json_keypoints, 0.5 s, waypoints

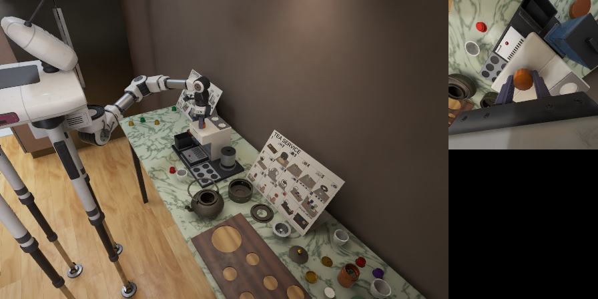R 735 -100 234, -1 0 -100, 62 78 0, 37. Base. Camera 193 -1096 964, 45 64 -62, 84 -54 4
{"arm": {"points": [736.5, -100.7, 353.5, 717.8, -122.3, 233.6, 753.0, -78.1, 233.4]}, "base": [0.0, 0.0, 0.000]}

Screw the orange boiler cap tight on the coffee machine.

{"arm": {"points": [737.2, -100.0, 353.5, 713.9, -127.5, 233.6, 758.4, -71.5, 233.4]}}
